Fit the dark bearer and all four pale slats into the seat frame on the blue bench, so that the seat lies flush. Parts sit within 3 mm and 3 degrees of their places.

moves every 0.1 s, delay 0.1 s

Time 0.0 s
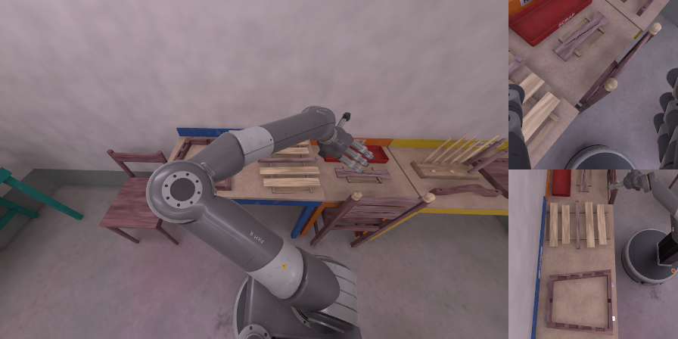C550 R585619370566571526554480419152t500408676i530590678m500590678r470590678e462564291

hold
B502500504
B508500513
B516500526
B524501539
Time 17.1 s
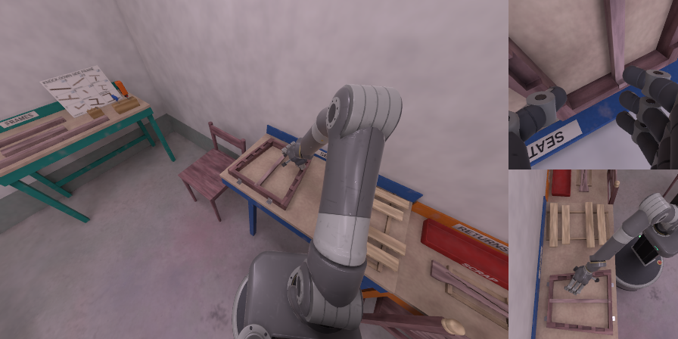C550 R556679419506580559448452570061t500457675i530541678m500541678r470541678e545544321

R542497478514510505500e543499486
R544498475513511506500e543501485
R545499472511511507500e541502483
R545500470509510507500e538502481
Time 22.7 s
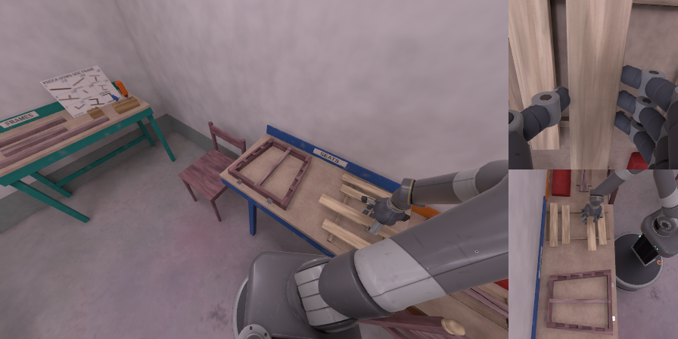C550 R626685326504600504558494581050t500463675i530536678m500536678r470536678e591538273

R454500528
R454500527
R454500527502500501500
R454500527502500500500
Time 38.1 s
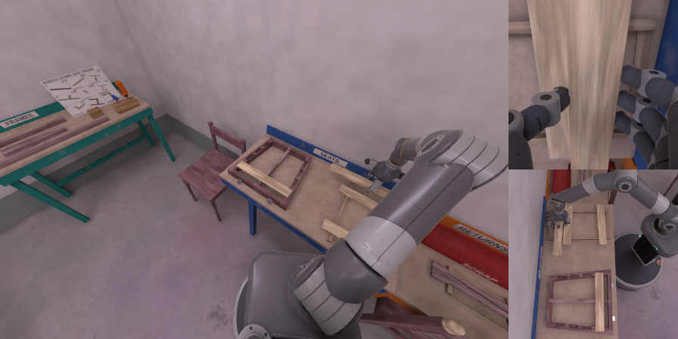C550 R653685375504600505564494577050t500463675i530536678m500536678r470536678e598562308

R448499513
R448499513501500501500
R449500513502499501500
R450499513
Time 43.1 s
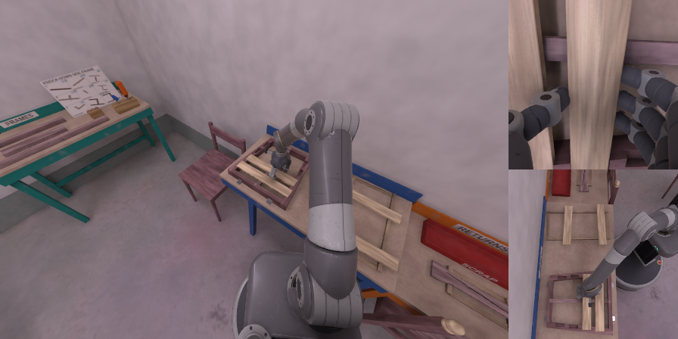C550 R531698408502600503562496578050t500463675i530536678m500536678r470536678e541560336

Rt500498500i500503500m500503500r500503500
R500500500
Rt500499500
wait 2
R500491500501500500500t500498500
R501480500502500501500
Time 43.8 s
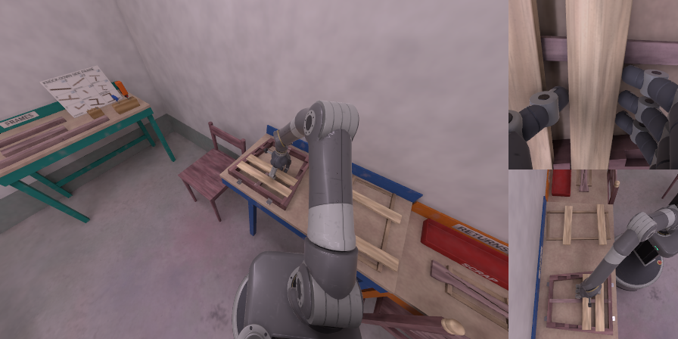C550 R531698408502600503562496578055t500461675i530539678m500539678r470539678e541560336

R505470498505500504500
R511467494510500507500t500498500i500502500m500501500r500502500
R521474489514500509500t500498500m500502500
R528484485515499509500
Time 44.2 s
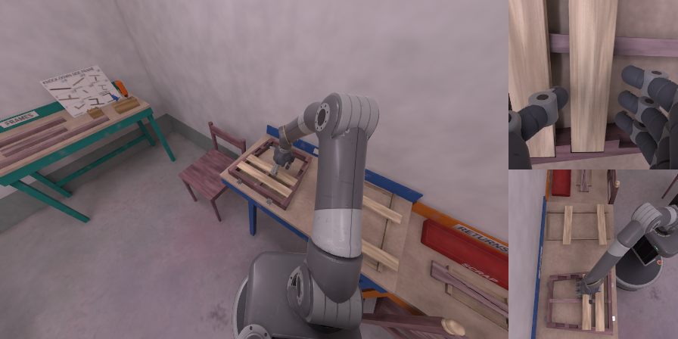C550 R534687407497599512562493578057t500459675i530540678m500540678r470540678e546550327

R529491486514499507500
R528495488513500506500
R527496489513501505500t500499500
R528497489512501503500
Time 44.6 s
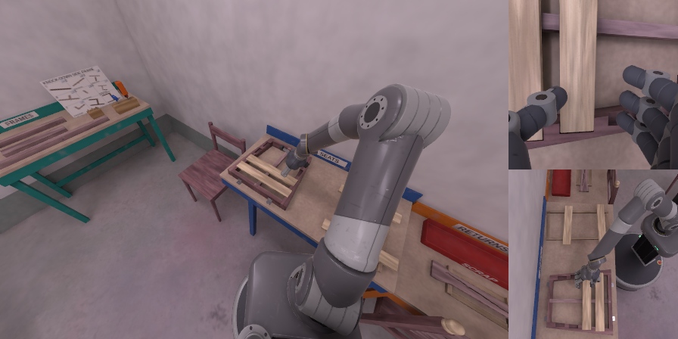C550 R545681401486593533563482576060t500458675i530541678m500541678r470541678e562542314

R529497488512500501500
R531497487513500500500
R539497483514501499500
R545498478514502497500e538505466
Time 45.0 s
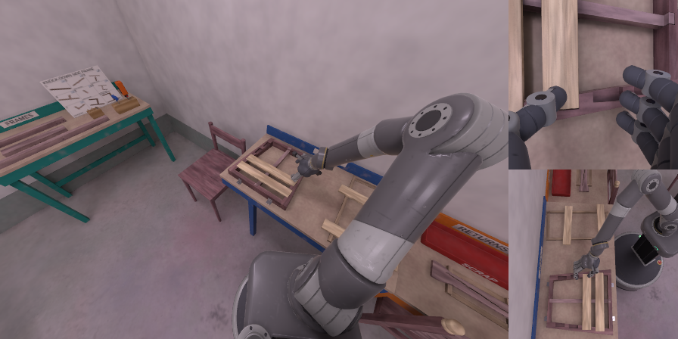C550 R558680396485585551564469571061t500457675i530541678m500541678r470541678e579542302

R546499474512503495500
R543499472509503493500
R542500469505503491500
R541501466503503490500
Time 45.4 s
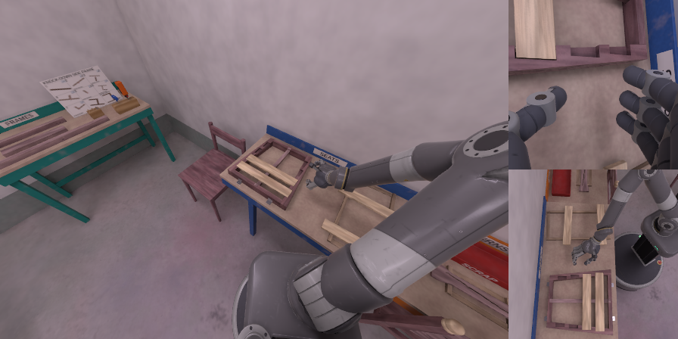C550 R578678385494575566563452561061t500457675i530541678m500541678r470541678e591543288

R538501463500503490500
R535501460497503491500
R532502458495503491500
R530502457493503491500
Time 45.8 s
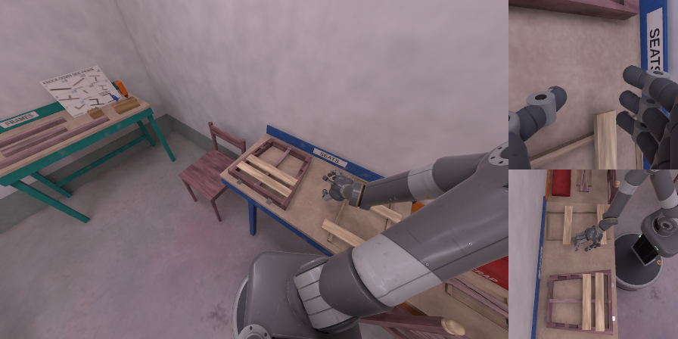C550 R595679369507575566557442558061t500457675i530541678m500541678r470541678e589538280

R528502456490503492500
R526503454489503494500
R523504453487503495500
R521504452485503496500
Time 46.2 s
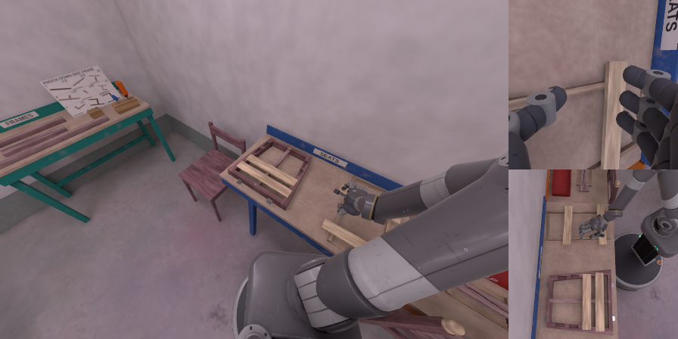C550 R608680349519581556553444563061t500457675i530541678m500541678r470541678e582533274

R519504452484502499500
R518505452483501501500
R519506451482501503500
R517507453482501506500
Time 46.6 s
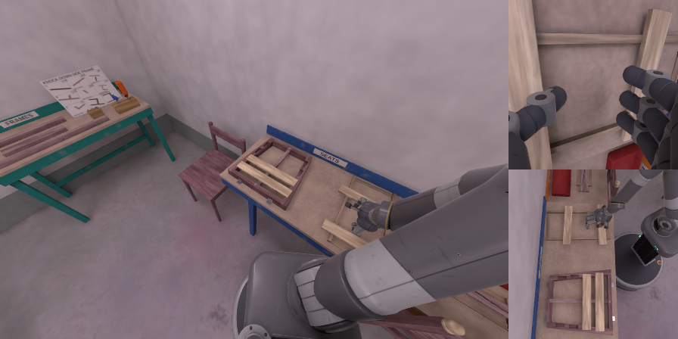C550 R617682327522591536553458573061t500457675i530541678m500541678r470541678e577529270

R517508457483501508500
R517511462484500510500
R515514471487500510500
R512516479490500508500
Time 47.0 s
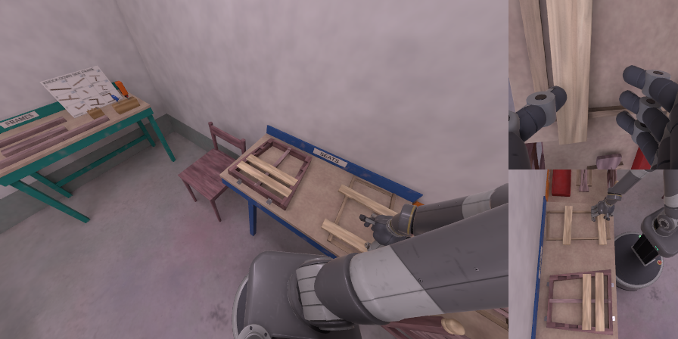C550 R624686307511599513557483580061t500457675i530541678m500541678r470541678e583532263

R507516489494500505500
R503514496
R501508499499500501500
hold
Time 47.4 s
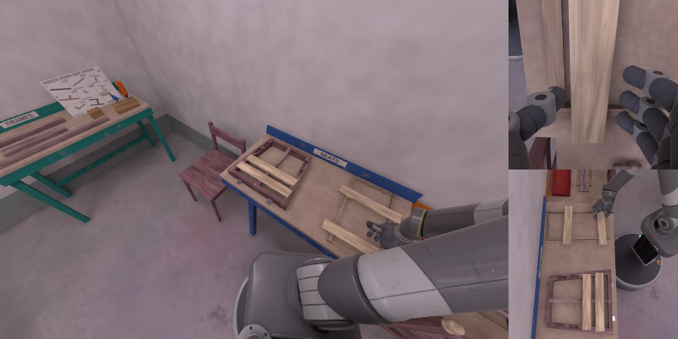C550 R627693300503600504558496581061t500457675i530541678m500541678r470541678e592538263

hold
R500500501
R499505501
R498510501
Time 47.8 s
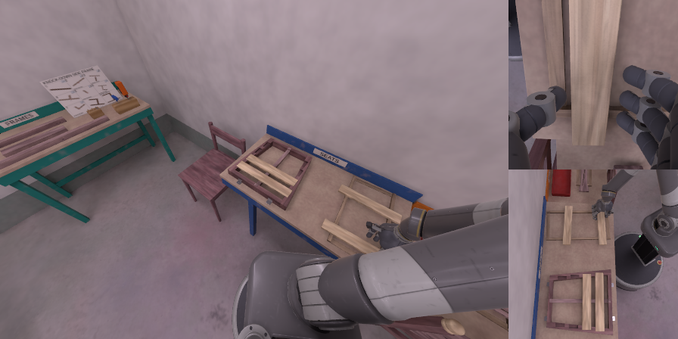C550 R627694300502600503558496581061t500457675i530541678m500541678r470541678e593538264

R498514501
R499516500
R500513500
R500509500
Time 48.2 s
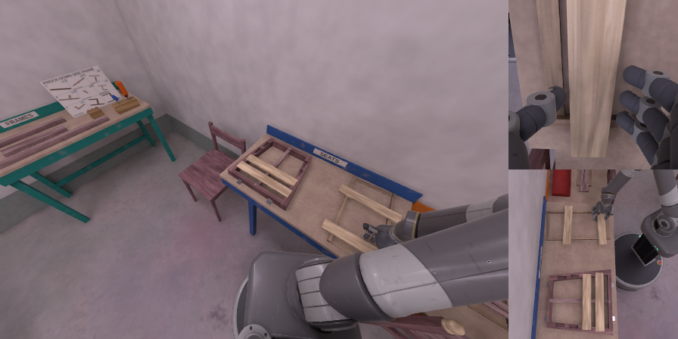C550 R626700301502600503558496581061t500457675i530541678m500541678r470541678e597541267

R500505500500500499500
hold
hold
Rt500504501i500496500m500496500r500496500
